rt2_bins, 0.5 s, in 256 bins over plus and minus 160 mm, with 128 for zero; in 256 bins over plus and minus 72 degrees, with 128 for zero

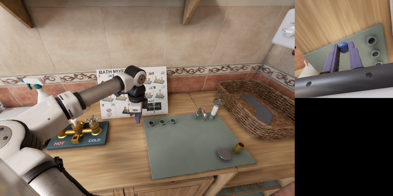R 599 276 1030, 1 0 -100, 91 42 1, 20. Base. Head 28 37. Camera 247 41 1473, 70 37 -61, 47 -88 0

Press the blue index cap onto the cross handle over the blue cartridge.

0 92 217 137 128 128 128 255 128 128 128 128 128
